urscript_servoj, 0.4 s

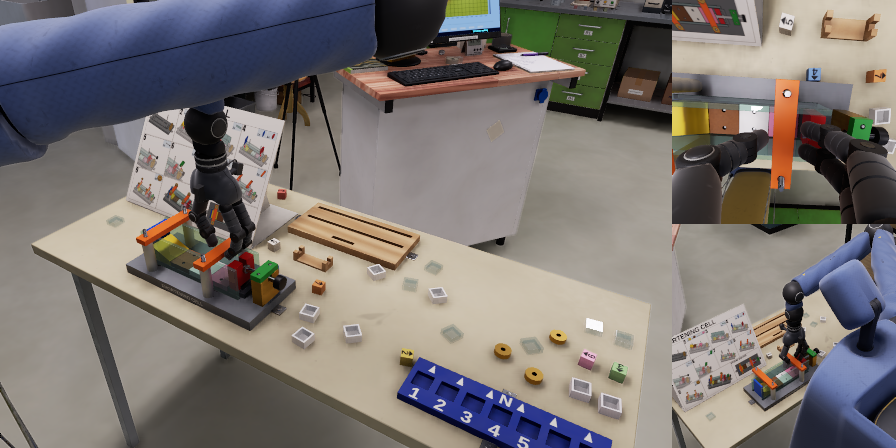R joints 106 47 -120 131 -70 -4 -97, 565 -242 122, 1 -1 -100, -4 -100 1, 38, tips 0 -31 176, 15 30 178, -15 29 178. Torso joints 785. Base. Camera -103 -865 727, 75 40 -53, 48 -88 2
servoj([1.8561, 0.8147, -2.0981, 2.2828, -1.2149, -0.0729, -1.6918])
rq_move(192)
set_thumb([0.000, -0.031, 0.176])
set_index([0.015, 0.030, 0.178])
set_middle([-0.015, 0.029, 0.178])
set_torso([0.785])
set_base([0.000, 0.000, 0.0000])

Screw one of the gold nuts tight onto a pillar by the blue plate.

servoj([1.8848, 0.8162, -2.0945, 2.2934, -1.2236, -0.0463, -1.6828])
rq_move(191)
set_base([0.000, 0.000, -0.0001])
